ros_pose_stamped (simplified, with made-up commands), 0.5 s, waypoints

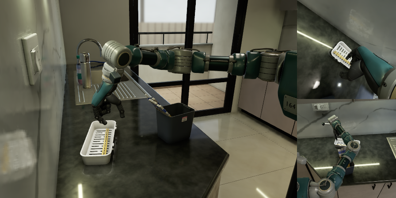R 654 -235 159, -40 -7 -91, 90 -22 -38, 32, tips 15 14 125, 16 79 125, 6 43 74, -10 40 66, -21 39 59. Camera 759 454 483, -30 -89 -35, -95 32 1
pose: {position: {x: 0.6539, y: -0.2354, z: 0.1590}, orientation: {x: -0.760, y: -0.616, z: 0.182, w: 0.101}}
gripper: {position: 0.0318}
thumb: {thumb_x: 0.0152, thumb_y: 0.0144, thumb_z: 0.1246}
index: {index_x: 0.0156, index_y: 0.0791, index_z: 0.1251}
middle: {middle_x: 0.0061, middle_y: 0.0434, middle_z: 0.0742}
ring: {ring_x: -0.0097, ring_y: 0.0405, ring_z: 0.0656}
little: {little_x: -0.0211, little_y: 0.0389, little_z: 0.0592}

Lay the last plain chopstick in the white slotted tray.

finished: true
